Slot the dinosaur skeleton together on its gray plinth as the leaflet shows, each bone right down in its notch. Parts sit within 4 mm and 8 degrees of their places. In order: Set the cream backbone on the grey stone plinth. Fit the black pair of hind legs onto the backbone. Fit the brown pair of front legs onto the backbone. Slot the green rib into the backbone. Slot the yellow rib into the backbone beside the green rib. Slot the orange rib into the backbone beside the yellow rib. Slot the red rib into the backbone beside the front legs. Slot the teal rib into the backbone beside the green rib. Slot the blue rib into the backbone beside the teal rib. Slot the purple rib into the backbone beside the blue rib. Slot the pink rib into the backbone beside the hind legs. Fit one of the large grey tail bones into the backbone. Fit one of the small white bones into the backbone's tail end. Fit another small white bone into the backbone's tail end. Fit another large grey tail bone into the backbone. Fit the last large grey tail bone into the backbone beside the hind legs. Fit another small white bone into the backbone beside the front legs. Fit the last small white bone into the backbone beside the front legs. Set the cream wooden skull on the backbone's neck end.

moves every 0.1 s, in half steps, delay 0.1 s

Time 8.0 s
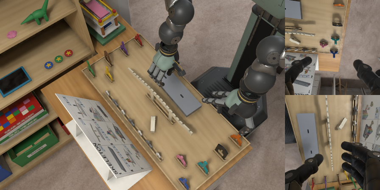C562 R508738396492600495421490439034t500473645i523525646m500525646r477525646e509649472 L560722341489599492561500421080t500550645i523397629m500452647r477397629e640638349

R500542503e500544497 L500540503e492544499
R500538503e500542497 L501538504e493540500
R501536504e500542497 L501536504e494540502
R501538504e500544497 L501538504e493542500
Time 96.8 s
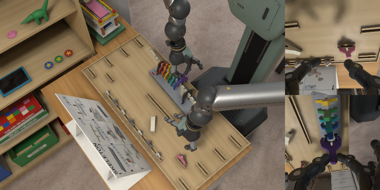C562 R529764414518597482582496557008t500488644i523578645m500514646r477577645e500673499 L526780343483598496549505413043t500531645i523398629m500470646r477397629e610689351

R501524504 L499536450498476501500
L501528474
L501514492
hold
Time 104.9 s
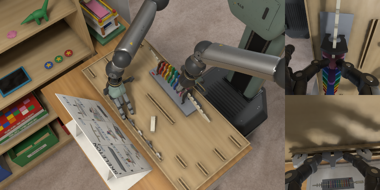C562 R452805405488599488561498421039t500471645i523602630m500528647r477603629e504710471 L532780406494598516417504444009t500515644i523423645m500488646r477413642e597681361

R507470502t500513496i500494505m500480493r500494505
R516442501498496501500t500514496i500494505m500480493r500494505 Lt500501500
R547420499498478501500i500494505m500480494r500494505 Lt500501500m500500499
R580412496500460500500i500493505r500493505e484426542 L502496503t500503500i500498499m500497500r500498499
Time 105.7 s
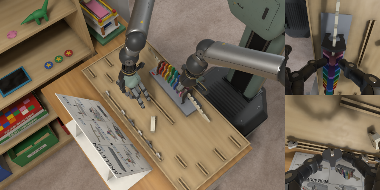C562 R473782403493598484586498449036t500472645i523588640m500526646r477589639e500690483 L533775405493598516418503443024t500522645i523416642m500480646r477410639e600678360

R627460485502432499500e514462499 L553468389498450501500t500513500i500488492m500488500
R632464484502432499500r500496502e517466489 L556472379498440501500t500513500i500491493m500488500r500496496
R630472486502434499500e521472481 L557478383498440501500t500513500m500488500r500496496
R630480486500434497500i500498501r500497501e525476471 L553482389496442501500t500510500m500489500
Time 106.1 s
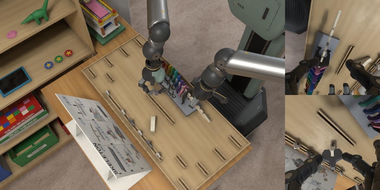C562 R501772400501599483600499498036t500472645i523582644m500526646r477585642e502680485 L543768382487598512443502418053t500536645i523399631m500466646r477403634e620676351

R633490486499436498500r500497501 L546484399496450501500i500497498r500493493
R624502488499444498500 L536488419497464500500r500492493
R607522491500454497500i500498500r500496502 L528492441497480500500i500498498
R584538494502466499500 L518494461r500496496
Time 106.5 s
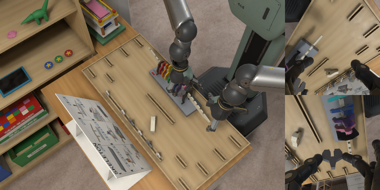C562 R529770397509598485590498543036t500472645i523580644m500526646r477581644e508676478 L554765360483598505476501403072t500545645i523398630m500456646r477401633e637678346

R549542498500482500500 L508496481
R518536501 Lr500499499
R504522505 Lr500496497
R501506504 L499498506500500500500r500496496
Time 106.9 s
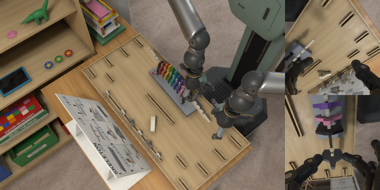C562 R541779396511599487582498557036t500472645i523578644m500526646r477578645e510680471 L557764354483598504479500402073t500546645i523397629m500455646r477400632e641679345

Lr500498498
hold
L501498502
hold
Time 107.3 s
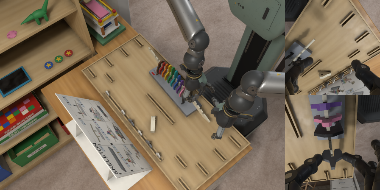C562 R542780396512598487582498557036t500472645i523578644m500526646r477578645e510680471 L556764355483598504479500402073t500546645i523397629m500455646r477397629e641679345

R497498502
R495498504 L498496504
hold
hold
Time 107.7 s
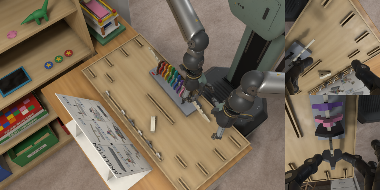C562 R541780396512598487582498557036t500472645i523578644m500526646r477578645e510680471 L556764355483598504479500402073t500546645i523397629m500455646r477397629e640679345

hold
R501502502
R502506499504498502500
R502508499506498501500
R503508500503500500500
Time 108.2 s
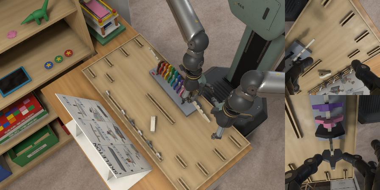C562 R541780396511599489582497557036t500472645i523578644m500526646r477578645e511681470 L556764355483598504479500402073t500546645i523397629m500455646r477397629e640679345

R500508503
R500508503 L501498504
R500508503
R502508503
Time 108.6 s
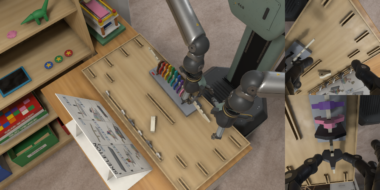C562 R541783395511599490582497557036t500472645i523578644m500526646r477578645e511682469 L556764355483598504479500402073t500546645i523397629m500455646r477397629e640679345

R501508502
R500510503
R500510503
R501510504
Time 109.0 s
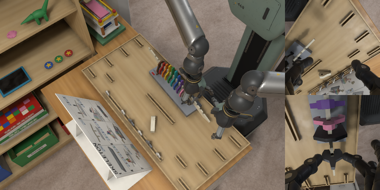C562 R541785395511599490582497557036t500472645i523578644m500526646r477578645e511683468 L556764355483598504479500402073t500546645i523397629m500455646r477397629e640679345

R501508504
R500508503
R500510503
R500510503
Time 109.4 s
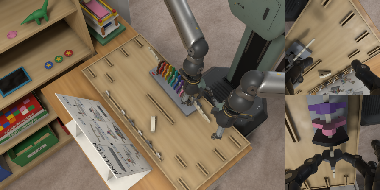C562 R541787395511599490582497557036t500472645i523578644m500526646r477578645e511685468 L556764355483598504479500402073t500546645i523397629m500455646r477397629e640679345

hold
hold
R501500504
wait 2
R501500502t500512497i500499501m500481494 Lt500499500m500501500
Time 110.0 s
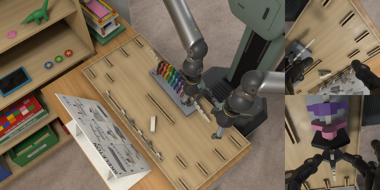C562 R541788396511599490582497557036t500472645i523578644m500526646r477578645e511686468 L556764355483598504479500402073t500546645i523397629m500455646r477397629e640679345

R501500502501500502500t500506499m500491498 Lt500496500m500505500
Rt500499500i500500499m500500501 Lt500493500m500508500
Ri500500499m500501500 Lt500490500m500511500
Rt500499500 L497500502t500498500m500504500r500501501e490496503
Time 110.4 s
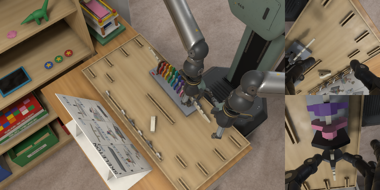C562 R541789395510599490582497557039t500471645i523577645m500527647r477578645e511686467 L556764355483598504479500402064t500542645i523397629m500460646r477397629e640679345

Rt500499500i500501500m500500499 L475510497500494500500t500493499i500504503m500510499r500504503e469496506
R500494503t500498500i500502500m500501500r500502499e506494495 L449522489500488500500t500499500i500500501m500501500r500501500
R498472501t500494500i500505498m500505500r500505498 L417536481500472500500t500495500m500503501r500499499
R494444502499504498500t500491500i500511494m500509500r500514492 L394548473500452500500t500495500i500499500m500506500r500499499
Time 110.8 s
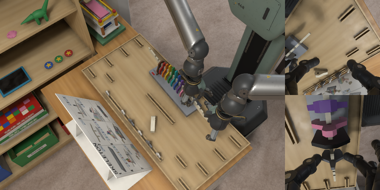C562 R541788396510599491582497557042t500469645i523579644m500529646r477578645e512685467 L549768352483598503486501401052t500537644i523399631m500467646r477400631e634679346

R472420504499520498500t500489500i500514492m500511500r500515491 L382556472501440502500t500499500i500498499m500501500r500498499
R447412503499538498500t500488500i500517489m500512500r500513491 L382558472501436502500t500499500m500502500
R416434502499552498500t500490500i500513491m500509500r500513491 L385560472501436502500m500497500
R389464500499560498500i500509493m500506500r500510493 L388560472500438503500
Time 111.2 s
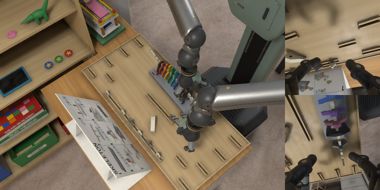C562 R533771395509599487592497540064t500458645i523595635m500540647r477593636e510678473 L524780345484599497529502404048t500535645i523397629m500469646r477397629e610687351

R378494498498564501500i500505496e483512518 L401558476500448503500
R383514499498564501500r500503498e485524507 L423552481500462503500
R390526498498564501500i500502499e486534498 L452542487498480501500
R393534499498566501500 L475532494
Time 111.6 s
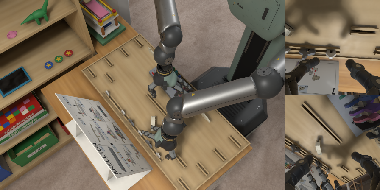C562 R506772394502599484600496493073t500454645i523602630m500544647r477602629e506679478 L504793339485599493560503420050t500535645i523398630m500467646r477397629e586701365

R394542500498564501500 L492516499
R392548497498564501500
R392554497500562503500r500502498 L503498500500498503500
R395558498498560504500
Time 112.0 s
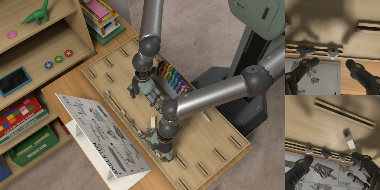C562 R482782393495599485584496446073t500454645i523603629m500544647r477601631e504689475 L502796338485599492561503421050t500535645i523398630m500467646r477397629e580706371

R413556499498548504500
R429552499500536503500
R456540499498518501500
R477530500
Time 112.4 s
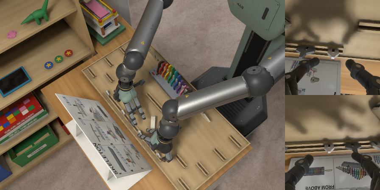C562 R464794392489599488562497422073t500454645i523602629m500544647r477601631e508703466 L501796338484598492561503421050t500535645i523398630m500467646r477397629e581706370

R491516502
R501504502500500503500
hold
hold
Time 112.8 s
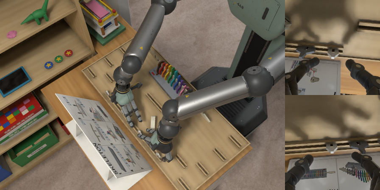C562 R462797392488598487562497421073t500454645i523602629m500544647r477601631e511707463 L501796338484598492561503421050t500535645i523398630m500467646r477397629e581706370

hold
R504498505
L505498504
L508498504
L507498502
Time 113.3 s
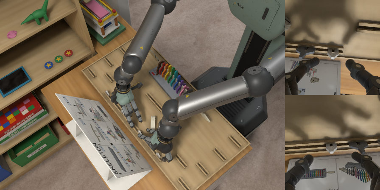C562 R462797392488598487562497421073t500454645i523602629m500544647r477601631e510707463 L502796338484598492561503421050t500535645i523398630m500467646r477397629e581706370

hold
hold
L504510502499502498500t500499500m500501500
L503520500t500495500m500504500
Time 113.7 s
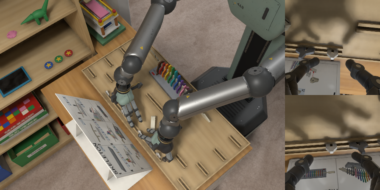C562 R462797392488598487562497421073t500454645i523602629m500544647r477601631e510707463 L502796338484598492561503421050t500535645i523398630m500467646r477397629e582706369

L501528502
L502526503m500504500
L505522504t500495500m500504500
L504514502t500495500m500504500
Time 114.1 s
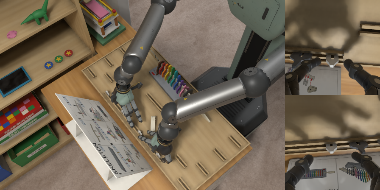C562 R462797392488598487562497422073t500454645i523602629m500544647r477601631e510707463 L502803338485599492561502420042t500530645i523398630m500471646r477397629e580710371

Lm500504500
Lt500496500m500504500
Lt500496500m500504500
Lt500496500m500504500
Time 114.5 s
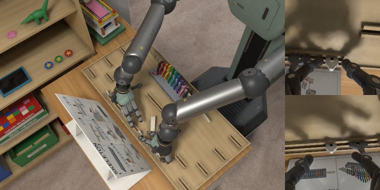C562 R462797392488598487562497422073t500454645i523602629m500544647r477601631e510707463 L502804338485599491561502420033t500526645i523398630m500476646r477397629e580711372

Lt500496500m500504500
Lt500496500m500504500
Lt500496500m500504500
Lt500496500m500504500
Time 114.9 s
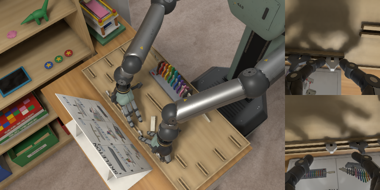C562 R462797392488598487562497421073t500454645i523602629m500544647r477601631e510707463 L502804338485599491561502420025t500522645i523398630m500480646r477397629e580711372

L507484502t500498499i500499499m500504499
L508458504t500494498i500502502m500512496r500503503
L521436514502514499500t500489496i500505504m500519493r500507506
L542422531502540499500i500508506m500518493r500508506
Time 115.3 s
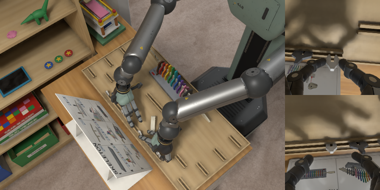C562 R462797392488598487562497422073t500454645i523602629m500544647r477601631e510707463 L502798338485598492560502420022t500521645i523399631m500481646r477398630e581708370

L557420542500558500500t500487496i500507506m500518493r500507506
L564436547500562500500t500487495i500506505m500518493r500506505
L566452550500564500500i500507504r500507504
L566462553502566499500
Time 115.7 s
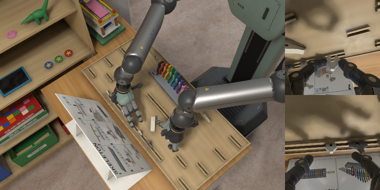C562 R462797392488598487562497422073t500454645i523602629m500544647r477601631e510707463 L514784348482598498522502402021t500520645i523407637m500482646r477406637e596694358

L566468553502566499500
L566474553502566499500
L566480553502566499500
L567484554502564499500
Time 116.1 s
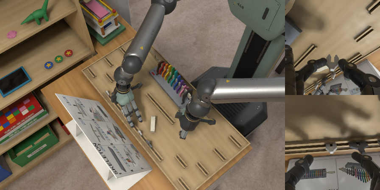C562 R462797392488598487562497421073t500454645i523602629m500544647r477601631e510707463 L527777359483598507473502404021t500520644i523417644m500482646r477416643e610686352

L571488559502564499500
L575494561500566497500e531482494
L572506558500560497500e526486495
L564520554502550499500e522496493
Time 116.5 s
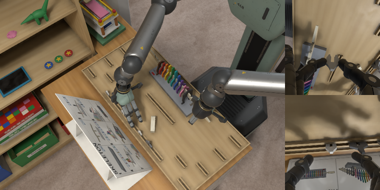C562 R462797392488598487562497422073t500454645i523602629m500544647r477601631e510707463 L543776372489599513431502428021t500520644i523417644m500482646r477416643e619682349

L550530542502534499500e510510493
L528534524e498518494
L510526510
L502512503500500500500
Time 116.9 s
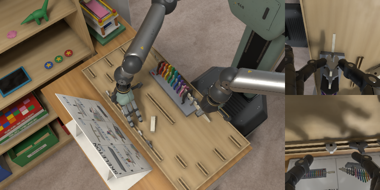C562 R462797392488598487562497421073t500454645i523602629m500544647r477601631e511707463 L551782379493598516418503443021t500520644i523417644m500482646r477416643e623683347

hold
hold
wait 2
L500498503
L497496502
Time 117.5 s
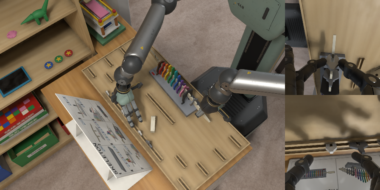C562 R462797392488598487562497421073t500454645i523602629m500544647r477601631e510707463 L551783379493598516418503443021t500520644i523417644m500482646r477416643e622684347

hold
L500498503
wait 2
R502500506t500503500m500496500r500502498 L502500503
R502504506t500505500m500495500 L504506502
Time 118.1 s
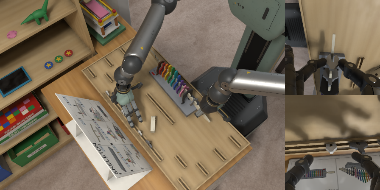C562 R462797392488598487562497422073t500454645i523602629m500544647r477601631e510707463 L551783379493598516418503443021t500520644i523417644m500482646r477416643e622684347

R501508504m500495500 L504508502498500501500
R502510503t500505500m500495500 L502510503
R504508505t500505500m500495500 L502508503
R504508505502502499500t500505500m500495500 L501508502
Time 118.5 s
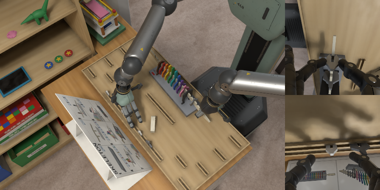C562 R462799392488598487562497421063t500458645i523602629m500539647r477600631e511709462 L552785379492599515418502443021t500520644i523417644m500482646r477416643e622685347

R502508506t500505500m500495500 L501508502
R504508505t500505500m500495500 L501510502
R501508504t500505500m500495500 L500508503
R502508506t500505500m500495500 L500508503
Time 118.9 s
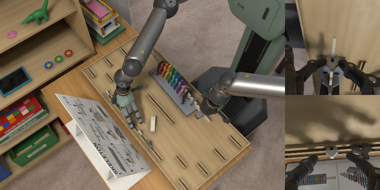C562 R462801392488599488561498421052t500463645i523602629m500533647r477600631e512711461 L552788379492599515418502443021t500520644i523417644m500482646r477416643e622686347

R504508505t500505500m500495500 L500510503
R504508505t500505500m500495500 L502510503
R504508505t500505500m500495500 L501508502
R502508506t500505500m500495500 L501508502
